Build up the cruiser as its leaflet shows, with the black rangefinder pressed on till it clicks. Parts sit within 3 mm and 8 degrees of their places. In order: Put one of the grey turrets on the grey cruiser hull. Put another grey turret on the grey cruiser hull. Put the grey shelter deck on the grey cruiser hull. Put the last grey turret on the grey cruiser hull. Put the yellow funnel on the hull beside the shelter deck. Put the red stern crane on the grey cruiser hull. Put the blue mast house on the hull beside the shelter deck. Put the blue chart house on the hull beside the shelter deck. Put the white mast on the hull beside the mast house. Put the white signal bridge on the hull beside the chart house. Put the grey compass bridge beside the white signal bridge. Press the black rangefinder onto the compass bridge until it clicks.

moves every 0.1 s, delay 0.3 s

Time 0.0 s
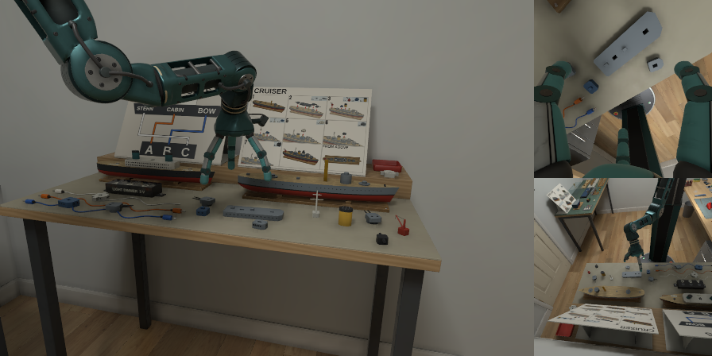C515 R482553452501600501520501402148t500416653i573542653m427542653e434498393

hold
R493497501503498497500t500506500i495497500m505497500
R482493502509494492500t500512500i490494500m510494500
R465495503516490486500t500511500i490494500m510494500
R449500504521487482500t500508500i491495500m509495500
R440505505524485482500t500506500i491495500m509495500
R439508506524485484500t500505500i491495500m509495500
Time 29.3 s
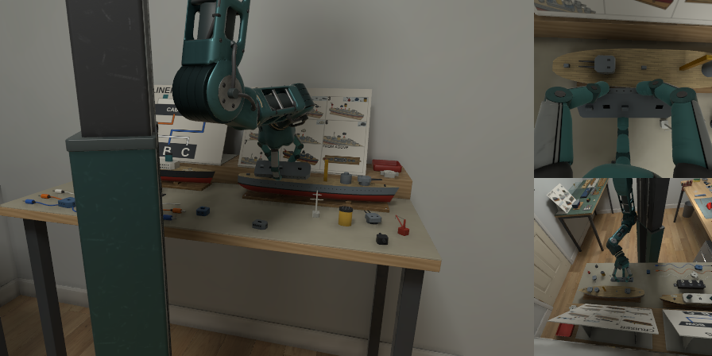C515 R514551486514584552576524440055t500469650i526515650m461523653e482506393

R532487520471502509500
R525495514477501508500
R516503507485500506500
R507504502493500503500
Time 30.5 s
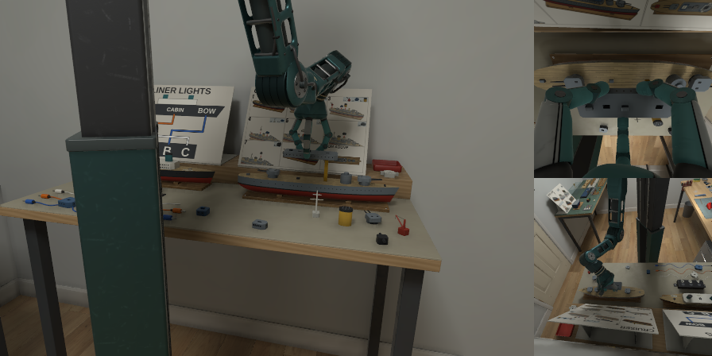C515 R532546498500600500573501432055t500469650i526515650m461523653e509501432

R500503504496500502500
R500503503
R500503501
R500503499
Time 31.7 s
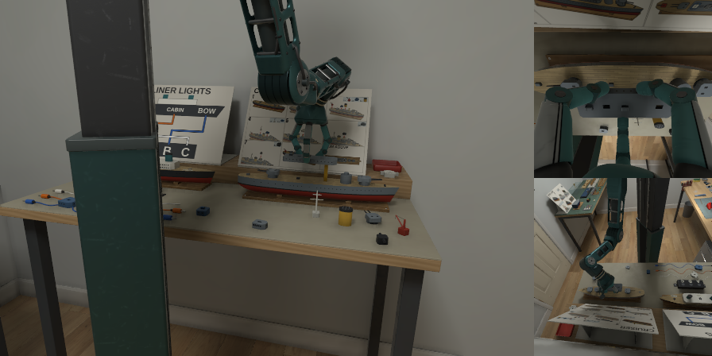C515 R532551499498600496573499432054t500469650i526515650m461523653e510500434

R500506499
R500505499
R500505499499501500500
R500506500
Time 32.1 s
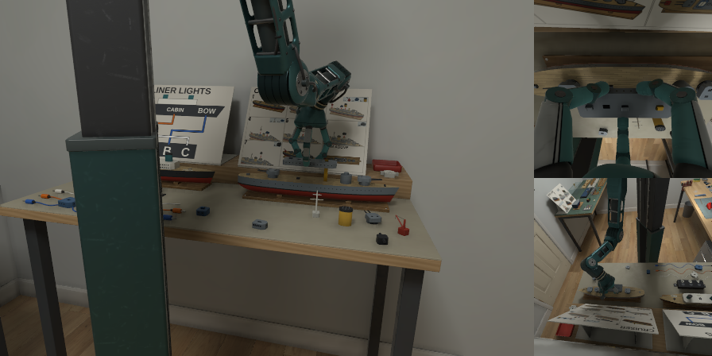C515 R532553499498600496573499432054t500469650i526515650m461523653e510500434

R500506499
R500506499
R500505499
R500505499
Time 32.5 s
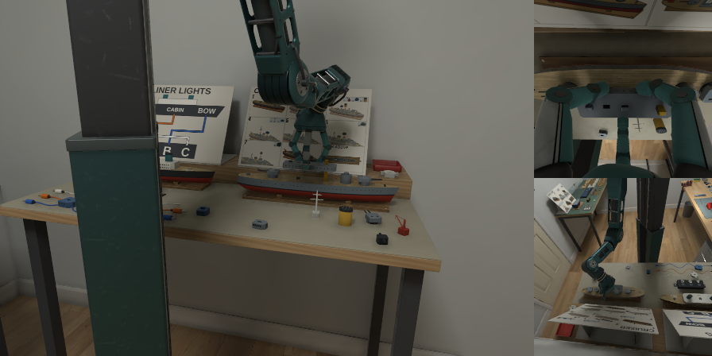C515 R532556499498600495573498431054t500469650i526515650m461523653e510500434

R500506499
R500506499
R500506499
R500506499
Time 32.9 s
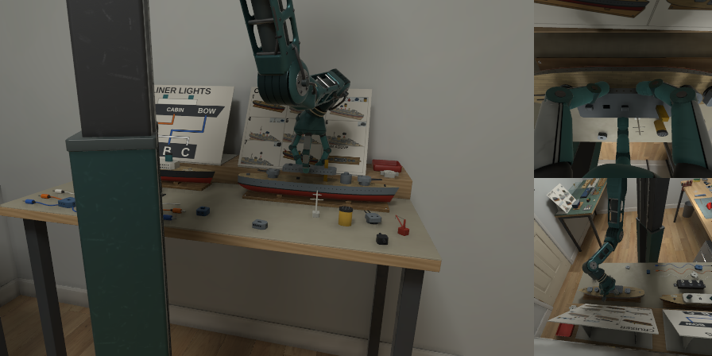C515 R532558499498600496573498431054t500469650i526515650m461523653e510500434

R500505499
R500505499
R500506499
R500506499
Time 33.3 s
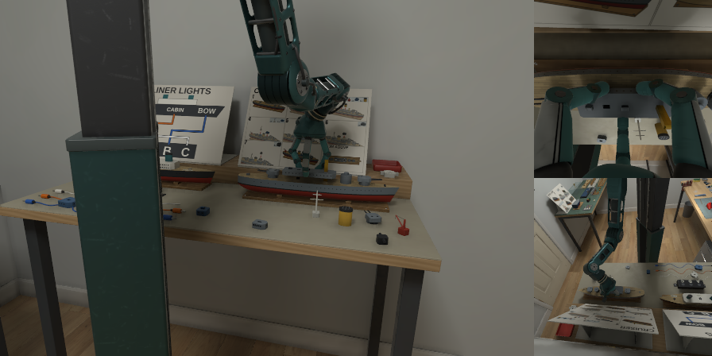C515 R532561499498600496573498431054t500469650i526515650m461523653e510500434

R500505499
R500504499
hold
hold
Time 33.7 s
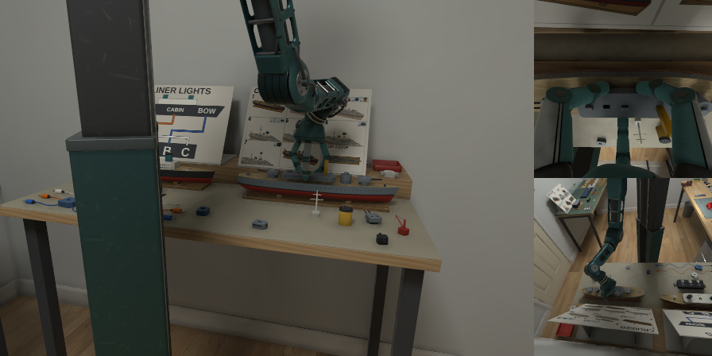C515 R532563499498600496573498431054t500469650i526515650m461523653e510499434

Ri486492494
Rt500502499i493496498m521488494
Rt500488502i508505502m506497499
Rt500479503i518511503m495503500
Rt500479502i520512502m493504499
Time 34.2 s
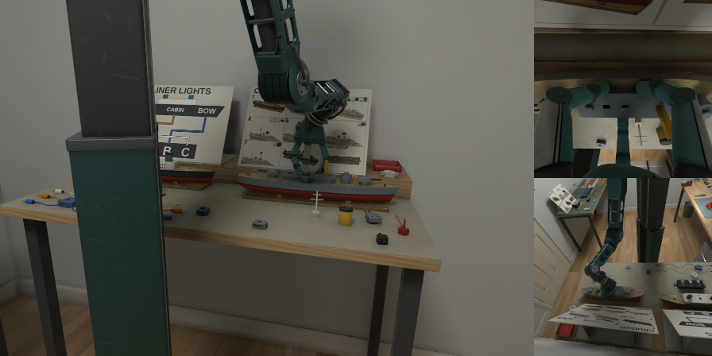C515 R532564499498600496573498431055t500469650i526515650m461523653e510499434

Rt500485500i519511501m493504499
Rt500495500i516509500m496502500
R501502501t500501500i512507500m499500500
R501500501t500502500i509505500
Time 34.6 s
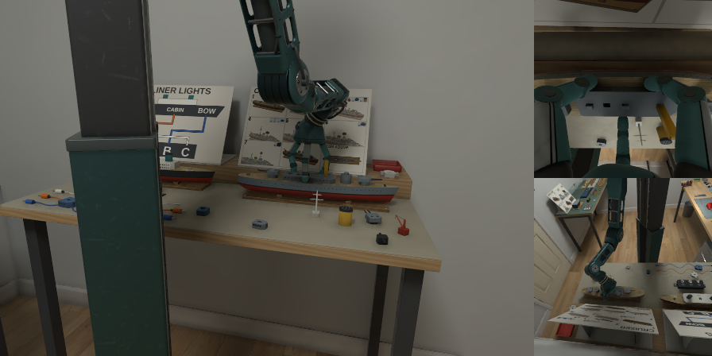C515 R532564498498600496572498431086t500446652i542524652m455526652e510500434

R501489501
R500474500501500500500i503501500
R500458499504500499500i495497500
R502452495508500497500i493496500
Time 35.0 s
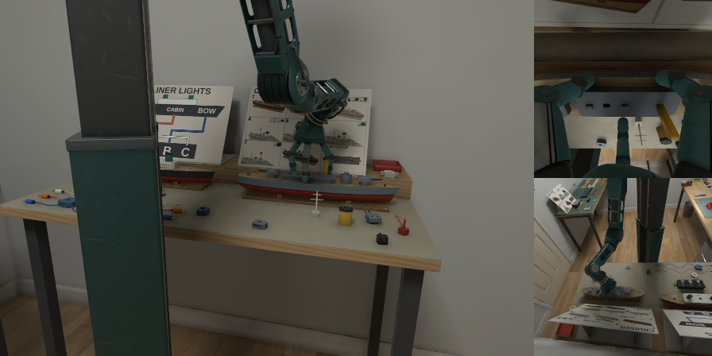C515 R532562498498600495572498431096t500447652i553531652m454527652e510500434

R512466482515502492500i493496500
R522487467522503487500
R525501461525503483500
R525507462526503481500
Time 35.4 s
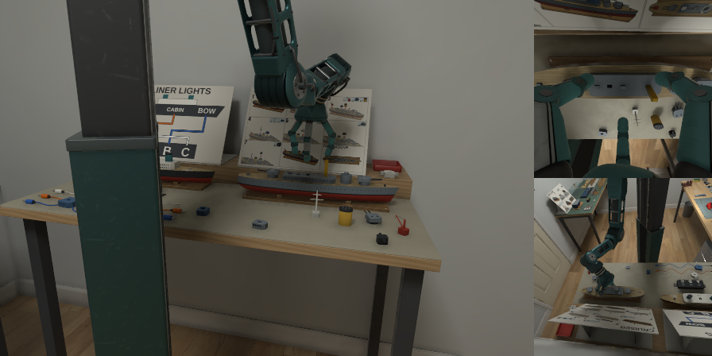C515 R535545496504600509572503430091t500447652i548528652m454527652e506503426

R523510466522504480500
R521511469517505482500
R521512471509505486500
R522513472501505491500
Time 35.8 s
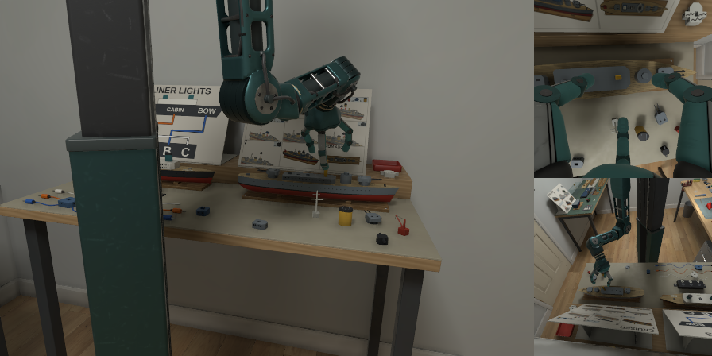C515 R546546480530585542570510429090t500447652i546527652m454527652e489507404

R522514473493505499500
R523516472488505506500
R524518472483505513500
R524521473479505518500
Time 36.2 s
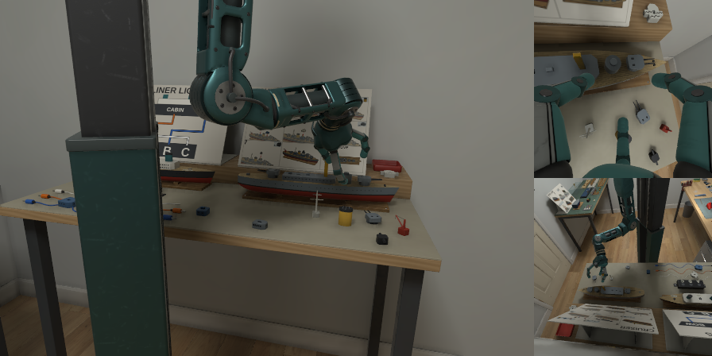C515 R556552468544579543566505425090t500447652i546527652m454527652e483507401

R524524476478504523500
R520526480480504526500
R514524487485503521500
R507519494490502515500
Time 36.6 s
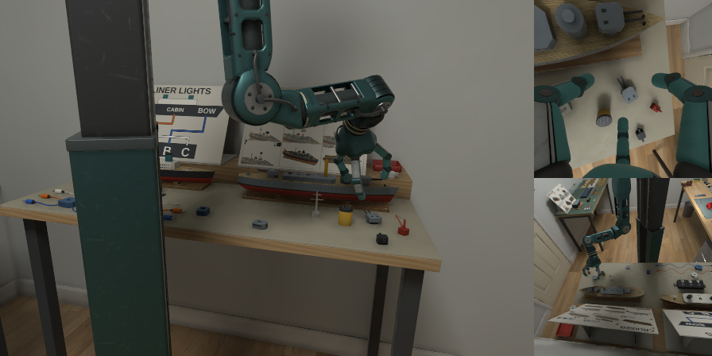C515 R565561456523596517561499421090t500447652i546527652m454527652e501506409

R501511497495501508500
hold
hold
hold
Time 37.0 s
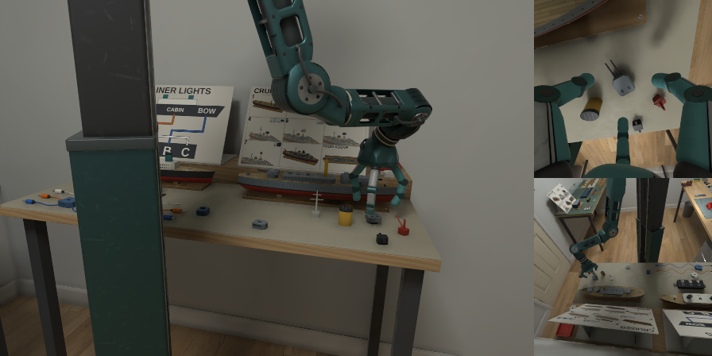C515 R569570451500600500558500419090t500447652i546527652m454527652e518502415

R500506501t500503500i497498500m503499500
R500511501t500508500i492496500m507496500
R500514501t500512500i489494500m511494500
R500514500t500512500i490494500m510494500
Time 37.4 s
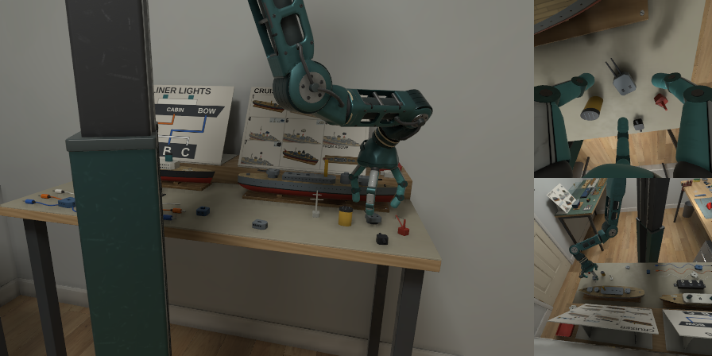C515 R568571451500600500558500419089t500448652i545526652m454526652e518502415

R500513500t500501500i499499500m501499500
R500510500t500505499i493496499m507496499
R500506500t500503500i499499500m502499500
Rt500504500i496498500m504498500
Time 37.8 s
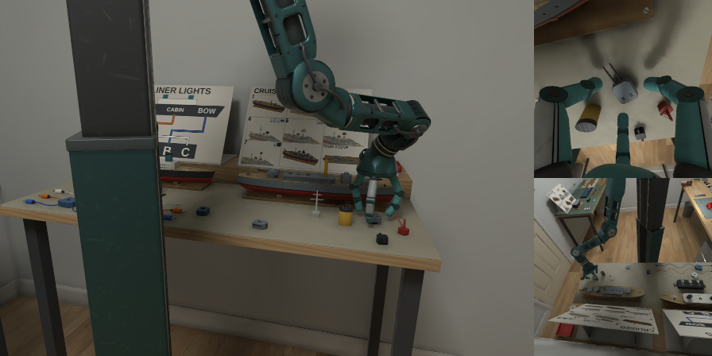C515 R568577452500600500558500419065t500460652i535520652m464521652e519501415

Rt500504499i495497499m505497499
Rt500510498i487492497m513492497
Rt500503501i498499501m503498501
Rt500506501i497498501m504498501
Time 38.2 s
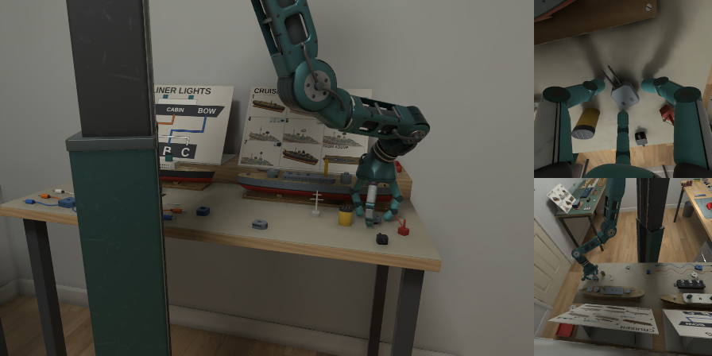C515 R568578452500600500558500419056t500464652i531518652m468518652e519501415

R500500500500501500500t500509501i495497502m506497502
Rt500511500i491495500m510494500
Rt500510500i491495500m509495500
Rt500504498i494496497m506496497
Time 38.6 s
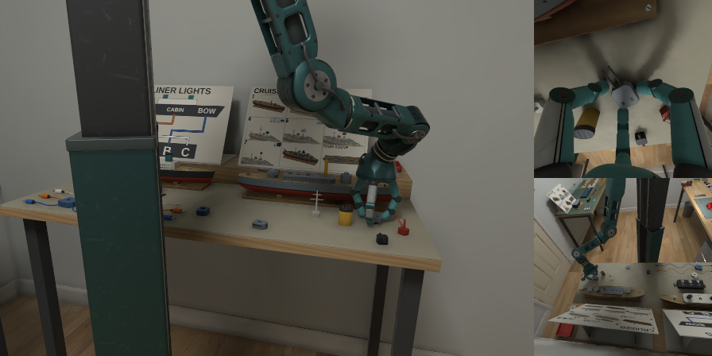C515 R568578452500600500558500418039t500473652i525514652m476514652e519501415

Rt500509494i487492492m514492491
Rt500514492i481489489m519489488
R501499500500499500500m518490490
R500491500501496499500t500513494i482490491
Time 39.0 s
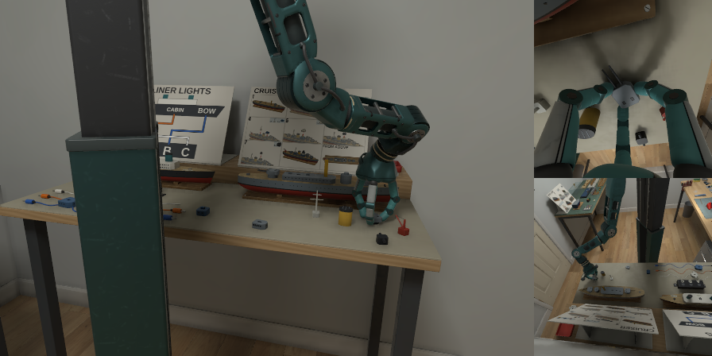C515 R568578452500600500557500418034t500476652i523513653m478513653e519501415

R499482501501493497500
R498481505502485494500t500512495
R496484509504477492500
R496486511504471490500
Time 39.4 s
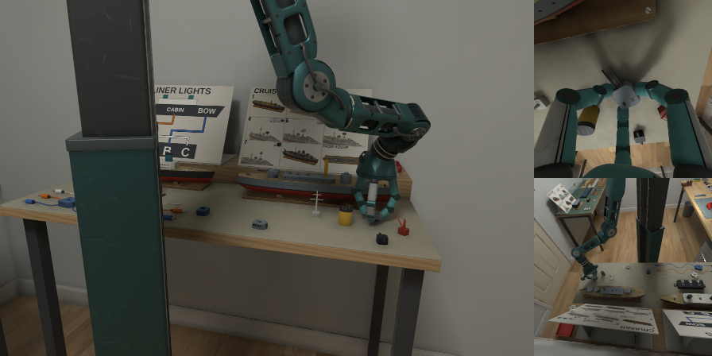C515 R568574452502600501562500421033t500476651i522513652m479512652e518502415

R496489512503468488500
R496491511502467487500
R496492510501467486500
R496493509500468486500
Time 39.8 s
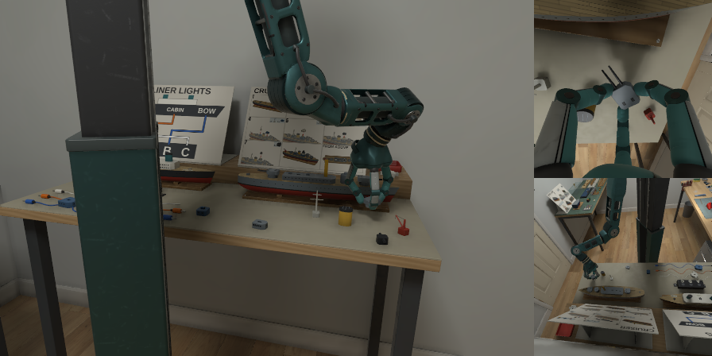C515 R567568456515598510587491452033t500476651i522513652m479512652e514503415

R496494509499469485500
R498494508498469483500
R497495508497469483500
R497495508497470482500
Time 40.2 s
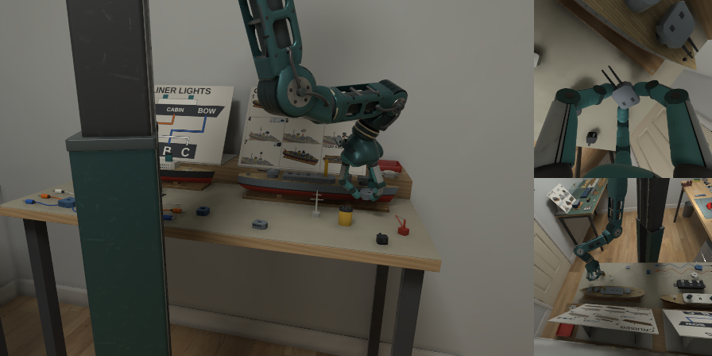C515 R566565461529593521596471498033t500476651i522513652m479512652e509504415

R497495507496471481500
R497496506494471480500
R497496507493472479500
R497496507492473480500m517491492
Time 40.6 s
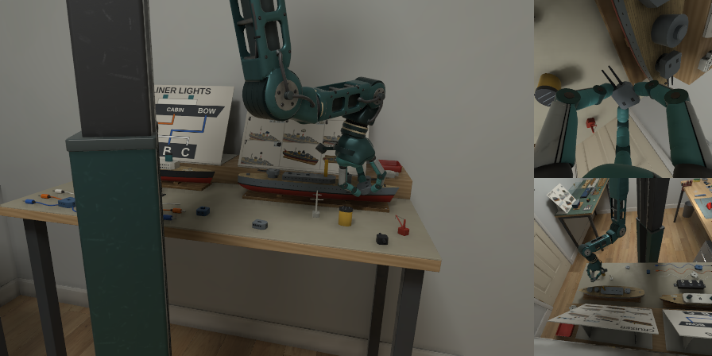C515 R565562464541585533576448540033t500476651i522513652m479512652e502506413

R498496507490474481500
R498496507488474483500
R498496507486474486500
R498496507484474488500
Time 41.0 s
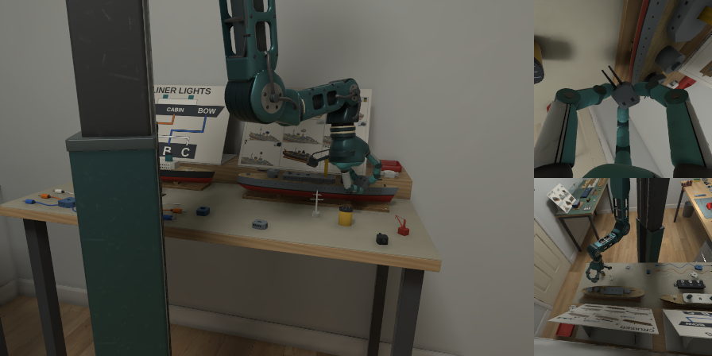C515 R564560468550576542535438571033t500476651i522513652m479512652e495507409

R499496507482475490500
R499495508480474492500
R499495508479473495500
R499495509479473496500m517492492
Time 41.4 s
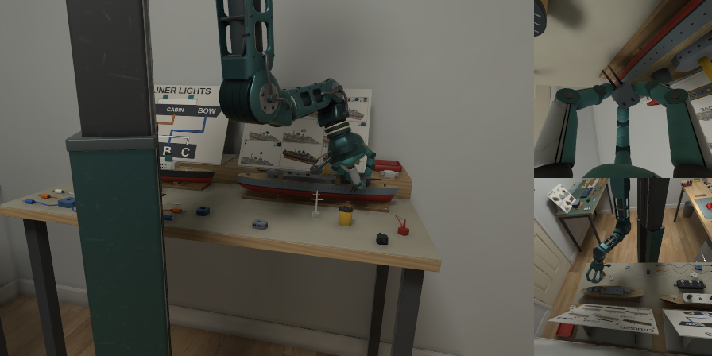C515 R563559471547577543492455589033t500476651i522513652m479512652e494507410

R499495509480472497500m517492492
R498495509481471498500i482489490m517492492
R498495509481470499500m517492492
R498495510482469500500m517492492
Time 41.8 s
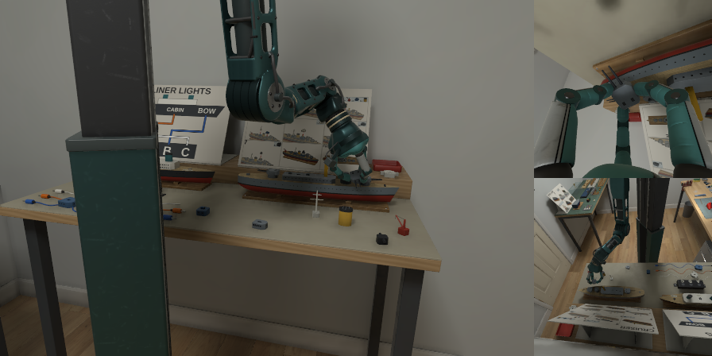C515 R563557474536586535452485587033t500476651i522513652m479512652e497506414

R498495511483469501500m517492492
R498495512485469502500m517492492
R498494512486468502500i482489491m517492492
R498494513486467503500m517492492
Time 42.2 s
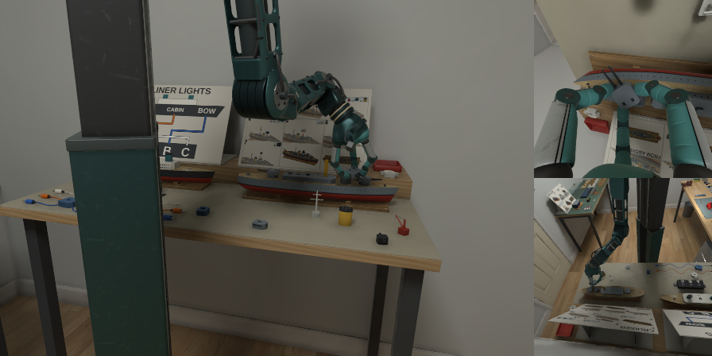C515 R561555478523595524418505558033t500476651i522513652m479512652e499505419

R497494514487467504500m517492492
R497495516488467505500m517492492
R497497516490469506500m517492492
R498502513493477505500m517492492
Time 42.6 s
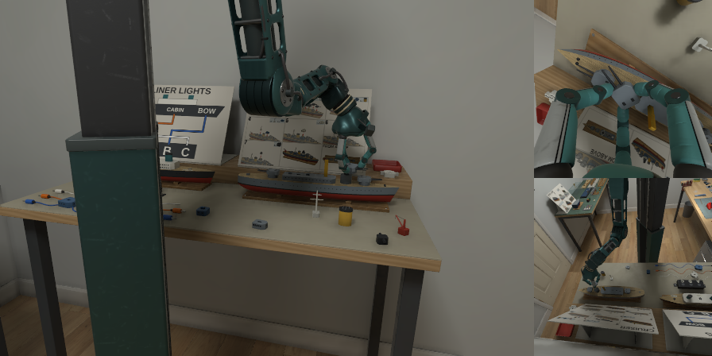C515 R560552484510599511401508511033t500476651i522513652m479512652e502504424

R498506508495485503500m517492492
R498505503498492501500m517492492
Rm518492492
Rm518492492
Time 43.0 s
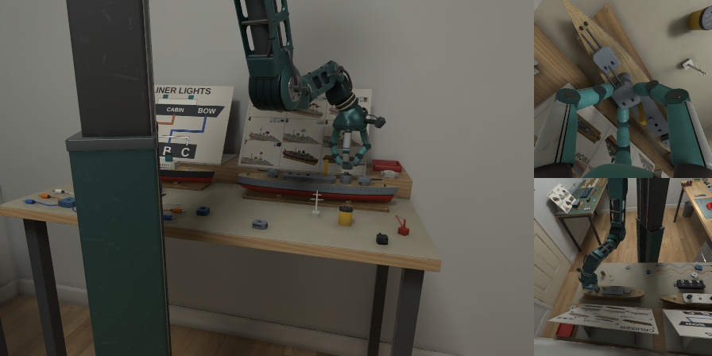C515 R559553489501600500403501475033t500476651i522513652m479512652e506502429

Ri482489491m518492492
R501501500i482489491m518492492
R501502500500500501500i482489491m518492492
R501503500i482489491m518492492
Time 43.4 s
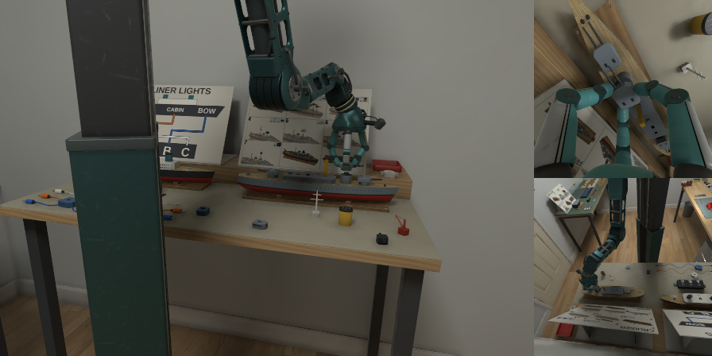C515 R558553489501600501404501472033t500476651i522513652m479512652e506502429

R500503500i482489491m518492492
R500503500i482489491m518492492
R500503500i482489491m518492492
R500504500i482489491m518492492
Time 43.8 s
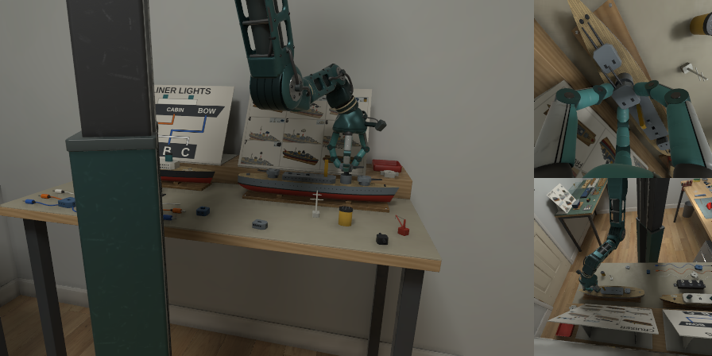C515 R559555489500600500404500472033t500476651i522513652m479512652e506502429

R500504500i482489491m518492492
R500504500i482489491m518492492
Ri482489491m518492492
Ri482489491m518492492
